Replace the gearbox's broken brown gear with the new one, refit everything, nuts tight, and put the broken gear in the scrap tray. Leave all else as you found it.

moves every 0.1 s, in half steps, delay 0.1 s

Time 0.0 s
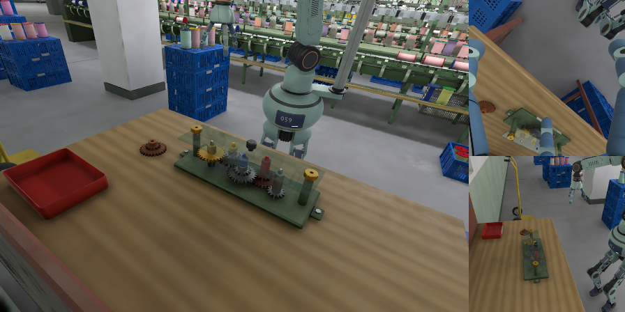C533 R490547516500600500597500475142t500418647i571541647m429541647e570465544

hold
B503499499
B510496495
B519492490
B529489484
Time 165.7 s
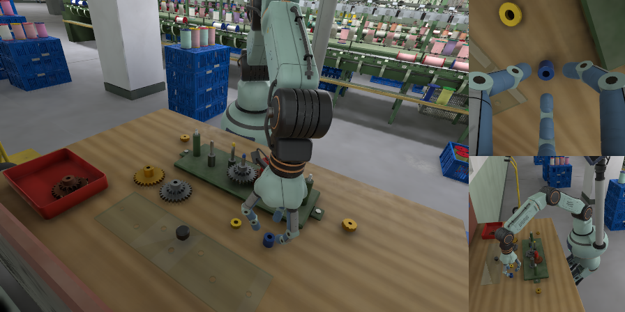C533 R528599336500600501600500497043t500471647i526515647m475514647e522506417

hold
R500500500
hold
R500502500t500506500i495497500m505497500
R498508501
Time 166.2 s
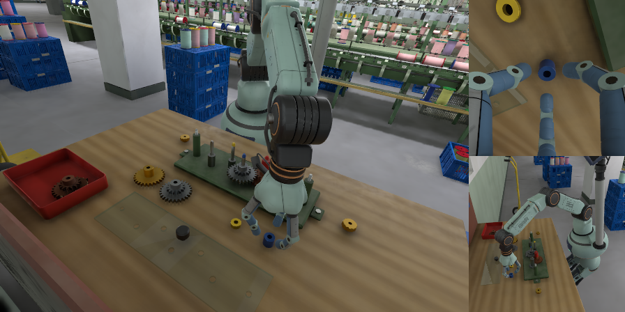C533 R528600336500600500600500496043t500471647i526514647m475514647e522506416

R500516503t500506500i495497500m505497500
R501520502t500506500i495497500m505497500
R500522500t500506500i495497500m505497500
R500516500t500506500i495497500m505497500
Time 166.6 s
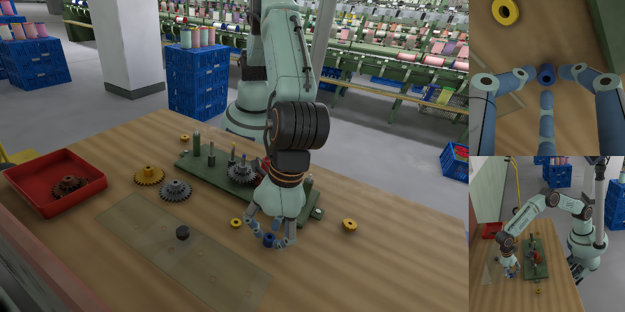C533 R528603336500600500600500496028t500479647i520511647m481511647e522507416

R500510500t500506500i495497500m505497500
R500504500t500503500i497499500m503499500
Rt500505497i493496496m507496496
Rt500509495i486493492m513493492
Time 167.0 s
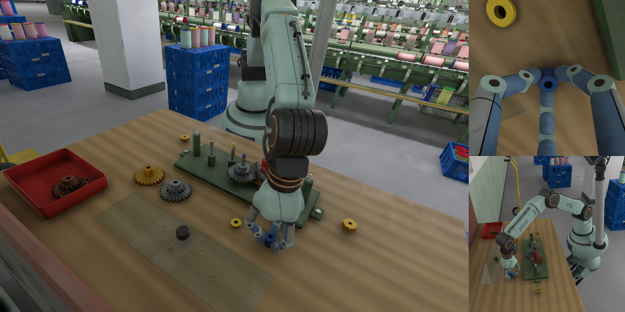C533 R528605336500600500600500496021t500484647i517509648m483509648e522508415

Rt500512493i482490489m518490489
hold
Rm517492491
hold
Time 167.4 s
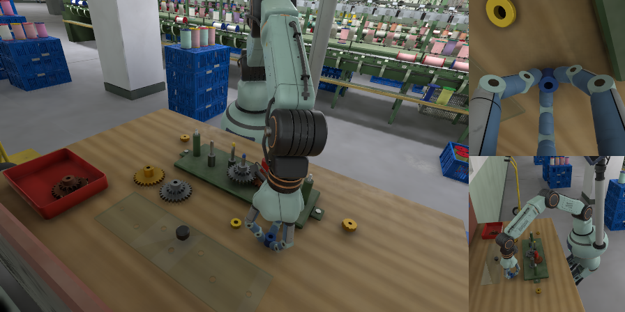C533 R528605336500600500600500496018t500485646i516509646m484508646e522508415

hold
R500488500
R498474504
R493458522
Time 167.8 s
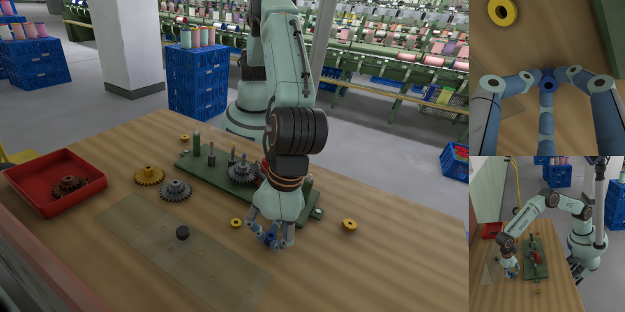C533 R527603336500600500600500496018t500485646i516509646m484508646e522506416

R487448543
R480442562
R476442576
R476446582
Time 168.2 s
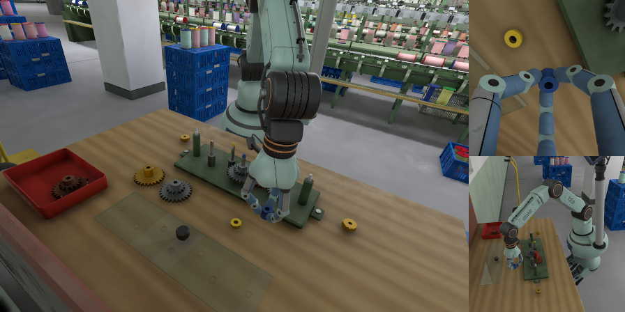C533 R524591349500600499600500496018t500485646i516509646m484508646e519491428

R476450585m517493491
R474454586
R471458586
R473466585
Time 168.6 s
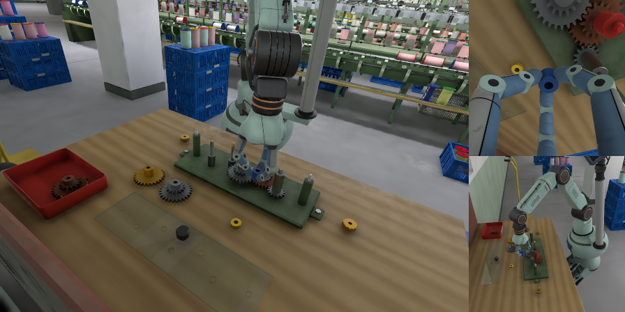C533 R518581368500600499600500496018t500485646i516509646m485508646e516477445

R475474580
R480486568
R485498553
R491510532
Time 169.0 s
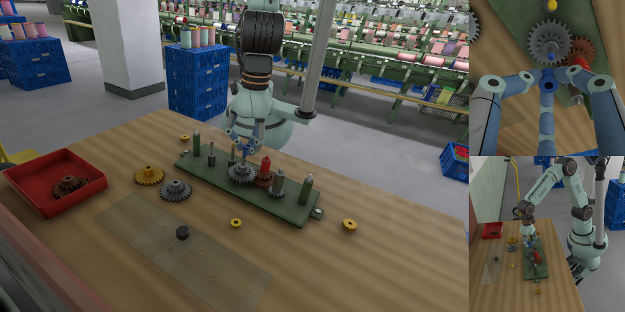C533 R514577383500600499600500496018t500485646i516509646m485508646e515470458

R495514515
R498510504
hold
Rt500510495i482492490m518494491
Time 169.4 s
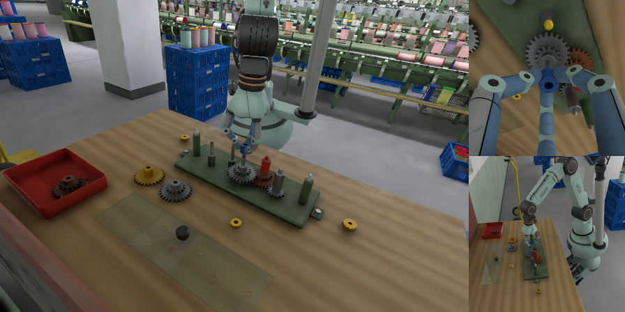C533 R513579385500600500600500496018t500485646i516509646m485508646e514470458

hold
hold
R500502500
R499506498
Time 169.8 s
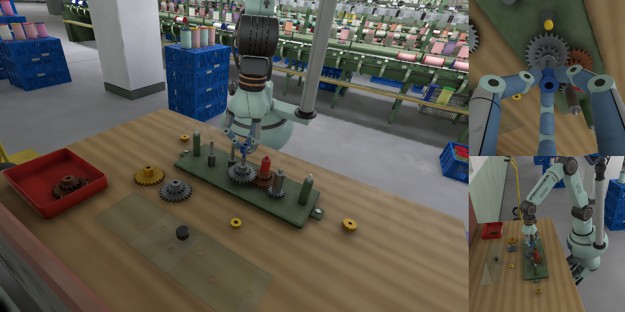C533 R513580385500600500600500496018t500485646i516509646m485509646e514470458

R499512498
R500518500
R500522500
R500524500
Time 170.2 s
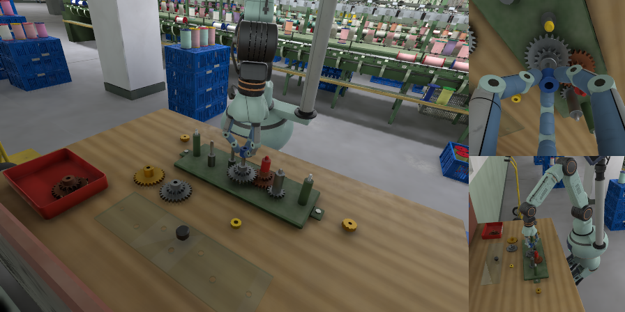C533 R513583385500600500600500496018t500485646i516509646m485509646e514471456

R500526500
R500528500
R500524500
R500516500
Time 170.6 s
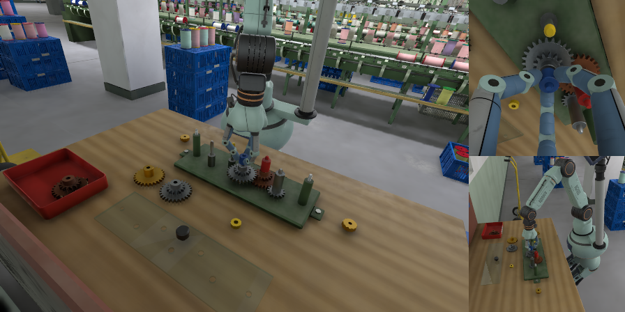C533 R513589385500600500600500496018t500485646i516509646m485509646e514473453

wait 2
Rt500507497i486495493m513495494
Rt500502499i495498498m505498498
R500500500t500499500i501500500m499501500
R500498500t500497500i503501500m497502500
R500484500t500495500i504502500m496502500
R500466500500502500500t500486500i510507500m489506500
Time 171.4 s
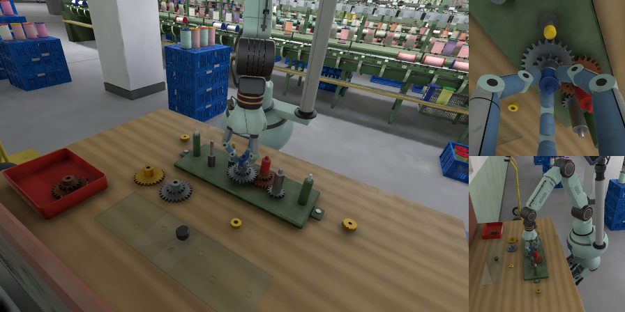C533 R513589385500600500600500496023t500483646i518510647m482510646e514473454

R496452498500510500500t500488501i508506500m491505500
R485450495500518500500i506504500m494503500
R460466487500530500500i502501500m498501500
R433488478500542500500
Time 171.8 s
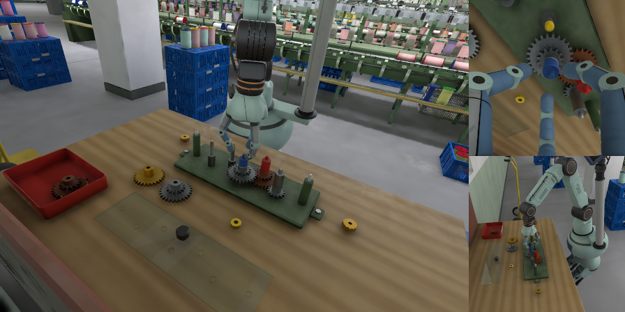C533 R510579384500600500599500486044t500470647i526515647m474515646e513471457

R418510473500554500500
R410524470500566500500
R411532471500568500500
R414538471500566503500
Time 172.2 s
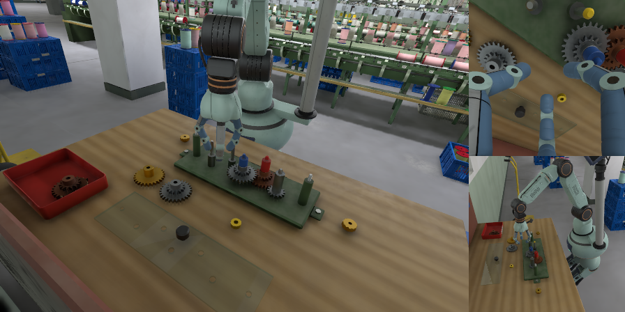C533 R492582378501600500584499445045t500470647i527515647m474515646e507476450

R422542475500558503500
R431542478498550501500
R445540482498536501500
R460534487498524501500
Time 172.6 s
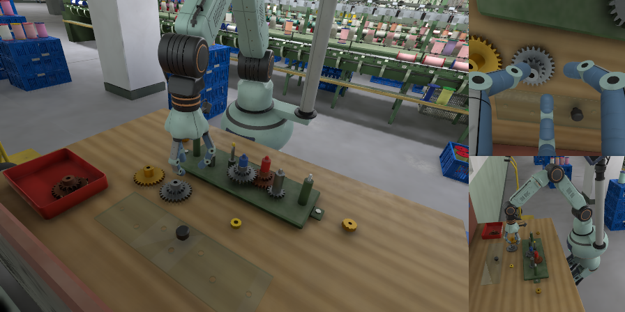C533 R476591373500600500554500416045t500470647i527515647m474515646e500483441

R475526493498514501500
R489520496
hold
R500504500500500500500
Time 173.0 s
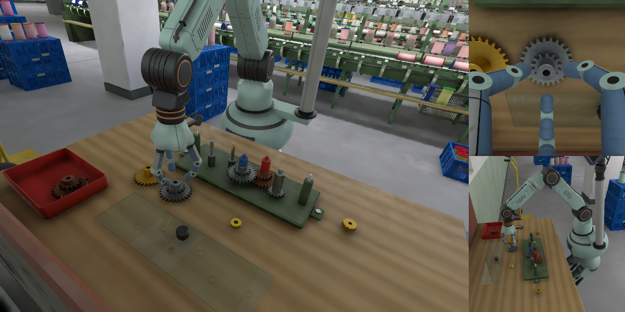C533 R471596371500600500547500412045t500470647i527515647m474515646e498486439

hold
hold
R500506500t500505500i496498500m504498500
R500516500
R500522500t500505500i496498500m504498500
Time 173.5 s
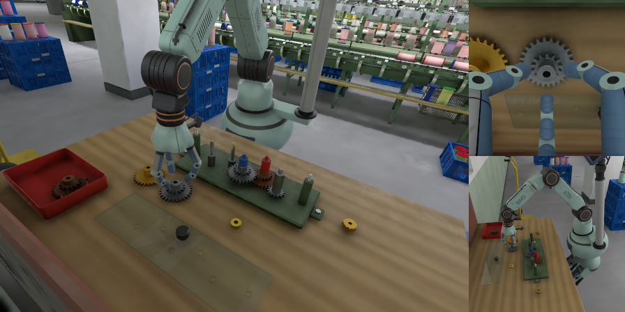C533 R471597371500600500547500412041t500472647i525514647m475514646e497487438

R500522500t500505500i496497500m504498500
R500516500t500505500i496497500m504498500
R501510502t500505500i496497500m504498500
Rt500505500i495498500m504497500
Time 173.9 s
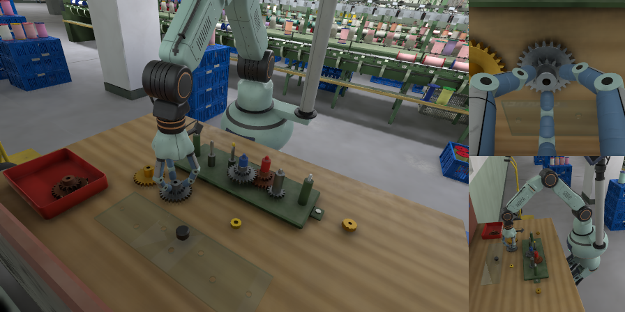C533 R471602371500600500547500412030t500479647i520511647m480512646e497488437

R500502500t500505500i495498500m504497500
Rt500501500i495498500m504497500
Ri495497500m500500499
R500500500t500507497i493496497m507496497
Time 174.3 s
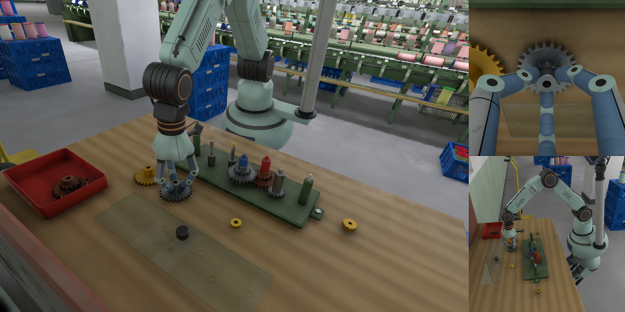C533 R471602372500600500547500412021t500482647i515509647m483510646e497488437

Rt500518492i482489489m519489489
Rt500525486i473484480m528484481
Rt500520490i478487485m523487486
R500498500t500520489i477486484m523486485
R500486500m524485485
R500472500t500520489i476486483m524485484
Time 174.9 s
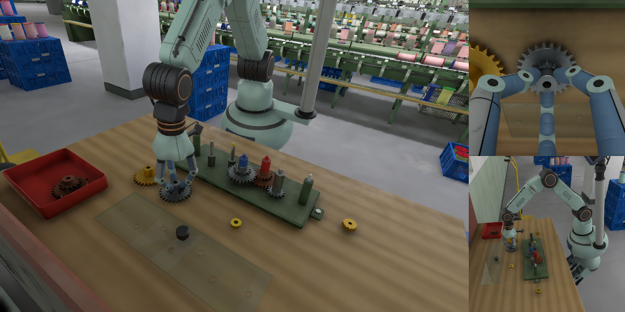C533 R471602372500600500547500412019t500483646i515509646m484510646e497488437

R507448505t500523487i474484480m527484481
R515428511500502500500t500525485i471483477m530482478
R531416523500504500500t500526484i471482476m531482477
R546418534500504500500
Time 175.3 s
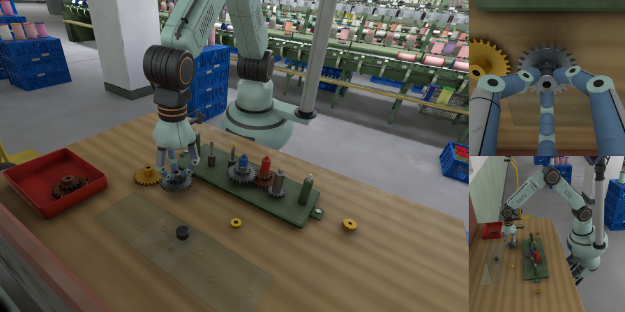C533 R473590373500600500546500411019t500483646i514509646m484509646e501481445

R558428542500504500500i471482477
R565440550500504500500
R571452554502504499500
R576462556502504499500
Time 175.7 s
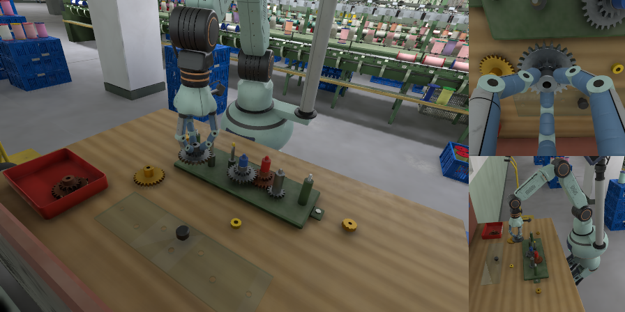C533 R486576383500600499543499410019t500484646i514509646m484510646e509471459

R576476556502504499500
R570488553502504499500
R557504544
R542514533502502499500
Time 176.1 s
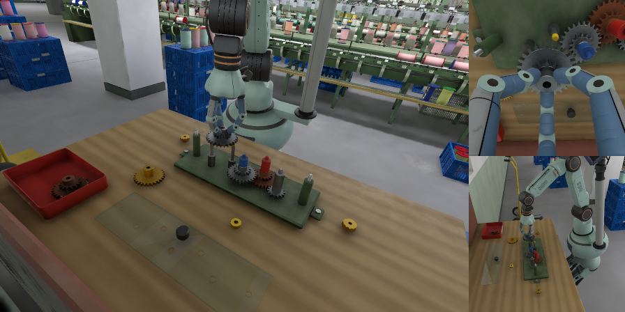C533 R502572395500600500540500408019t500484646i514509646m484510646e514466470

R524518519
R511516506
R504510502500500500500
hold
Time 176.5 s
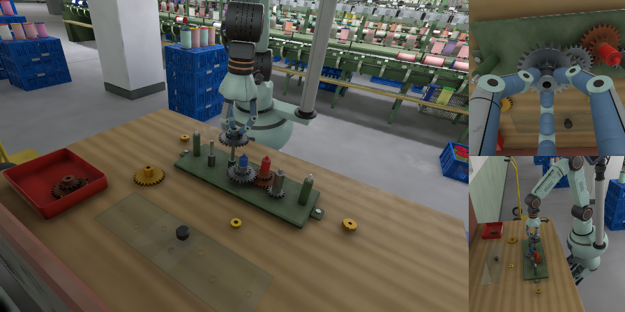C533 R507576398500600500540500408019t500484646i514509646m484510646e514466471

hold
hold
R498500501
R498504501500502500500
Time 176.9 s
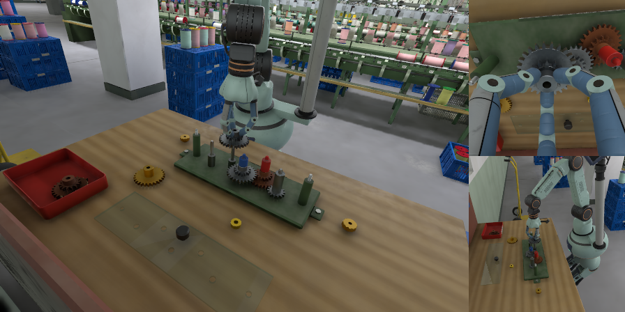C533 R507576398500600500540500408019t500484646i514509646m484510646e514466471

R501512502t500525485m530481477
R501520502
R500532500
R500542500
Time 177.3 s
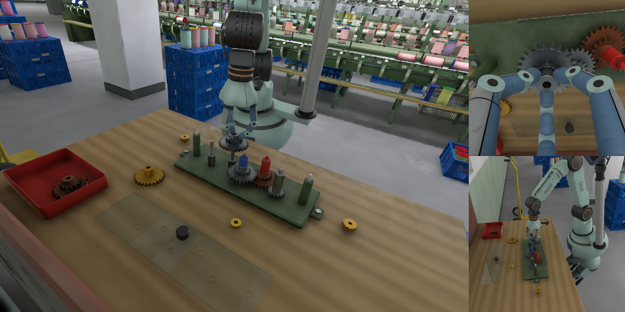C533 R507581399500600500539500408019t500484646i514509646m484509646e514467468

R500544500
R500542503
R500532500
R500520500
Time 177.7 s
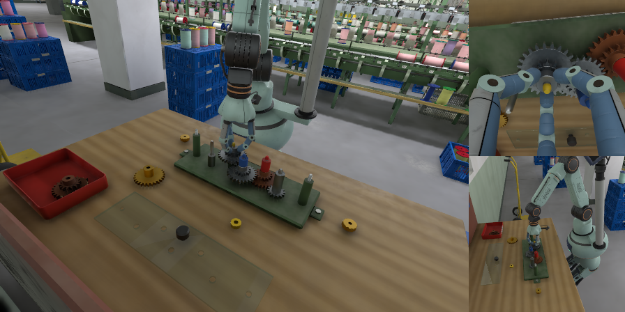C533 R507591398500600500539500408019t500484646i514509646m484509646e513469462

R501508502
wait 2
R498504501t500519490i477485484m524485484
Rt500507497i492495496m509495496
R500504500t500499500i501500500m499500500
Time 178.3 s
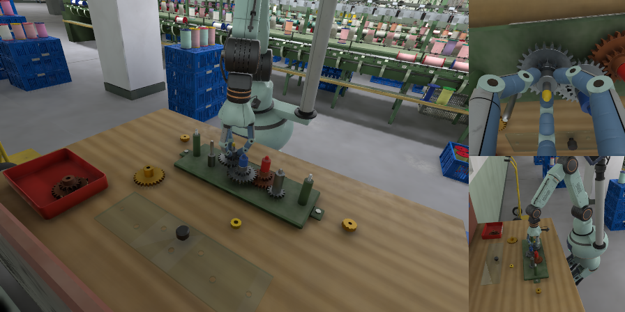C533 R507592399500600500539500408020t500483646i515509646m483510646e513469461

R500502500t500497500i502501500m497501500
R500486500t500495500i504502500m496502500
R500464500t500488500i510506500m490506500
R500442494i510505500m492505500
R501434483500498500500t500493500i507503500m495503500
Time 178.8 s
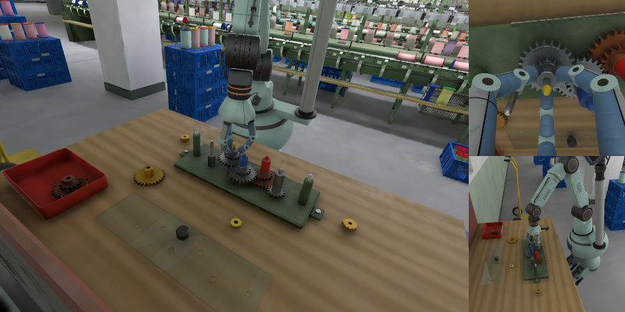C533 R507586398500600500539500408035t500474647i521513646m477513646e513468465

R503450458t500499500m499501500
R504472428500498500500
R505500411500496500500
R507518404500494500500
